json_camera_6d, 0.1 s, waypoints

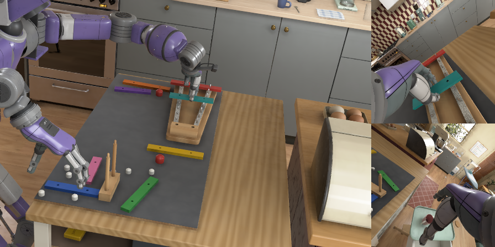R -279 109 1142, -12 87 48, 98 17 -7, 96, tips 15 -12 123, 21 106 124, 4 106 125, -13 107 122. L 24 -102 1885, -12 87 47, -12 46 -88, 23, tips 15 -28 124, 23 -66 125, 7 -66 126, -11 -42 57. Base. Camera 1767, 12 -87 -48
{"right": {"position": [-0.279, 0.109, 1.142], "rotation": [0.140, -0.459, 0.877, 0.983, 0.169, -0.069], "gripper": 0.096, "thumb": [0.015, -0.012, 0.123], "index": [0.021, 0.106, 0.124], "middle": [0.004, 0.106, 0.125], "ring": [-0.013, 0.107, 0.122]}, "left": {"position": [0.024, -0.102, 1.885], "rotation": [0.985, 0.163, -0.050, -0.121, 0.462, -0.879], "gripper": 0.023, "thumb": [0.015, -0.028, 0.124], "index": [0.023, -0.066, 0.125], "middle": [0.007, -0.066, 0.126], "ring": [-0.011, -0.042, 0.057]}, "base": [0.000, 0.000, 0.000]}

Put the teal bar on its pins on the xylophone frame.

{"right": {"position": [-0.279, 0.109, 1.142], "rotation": [0.141, -0.460, 0.877, 0.983, 0.169, -0.069], "gripper": 0.096, "thumb": [0.015, -0.012, 0.123], "index": [0.021, 0.106, 0.124], "middle": [0.004, 0.106, 0.125], "ring": [-0.013, 0.107, 0.122]}, "left": {"position": [0.024, -0.101, 1.886], "rotation": [0.985, 0.162, -0.051, -0.122, 0.462, -0.878], "gripper": 0.009, "thumb": [0.016, -0.036, 0.123], "index": [0.023, -0.062, 0.125], "middle": [0.006, -0.063, 0.124], "ring": [-0.011, -0.042, 0.057]}, "base": [0.000, 0.000, 0.000]}
